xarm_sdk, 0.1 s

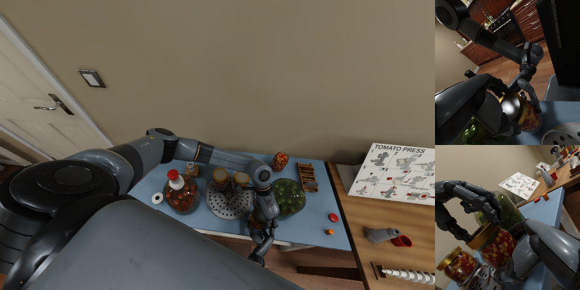R 331 -70 58, 78 59 -22, 60 -80 -1, 71, tips 16 4 124, 28 91 125, 6 92 124, -13 42 57. L 340 -66 138, 1 0 -100, 60 80 1, 65, tips 16 -6 124, 27 -88 124, 6 -88 125, -14 -43 57. Base. Head 25 53. Camera 118 31 833, 55 25 -80, 42 -91 0
right.set_servo_cartesian([331.2, -70.3, 58.2, -178.5, -77.3, 35.5])
right.set_gripper_position(626)
right.move_thumb(16.2, 4.5, 123.5)
right.move_index(27.6, 91.3, 124.5)
right.move_middle(5.6, 92.0, 124.4)
right.move_ring(-13.5, 41.8, 56.9)
left.set_servo_cartesian([339.9, -66.3, 137.6, 179.5, 0.2, 143.3])
left.set_gripper_position(576)
left.move_thumb(16.4, -6.2, 123.7)
left.move_index(27.3, -87.6, 124.5)
left.move_middle(5.6, -88.0, 124.6)
left.move_ring(-13.6, -43.2, 56.5)
base.move(0.0, 0.0, 0.0)
head.move(24.9, 53.0)

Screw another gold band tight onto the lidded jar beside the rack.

right.set_servo_cartesian([330.9, -70.5, 58.1, -179.0, -77.4, 36.0])
right.set_gripper_position(497)
right.move_thumb(19.3, 43.6, 117.0)
right.move_index(25.7, 70.8, 123.6)
right.move_middle(5.6, 72.9, 121.6)
right.move_ring(-13.2, 41.0, 57.3)
left.set_servo_cartesian([338.3, -66.0, 138.0, 179.5, 0.2, 149.0])
left.set_gripper_position(447)
left.move_thumb(19.9, -44.1, 116.8)
left.move_index(25.3, -66.7, 122.7)
left.move_middle(5.6, -70.0, 121.2)
left.move_ring(-13.5, -42.8, 56.5)
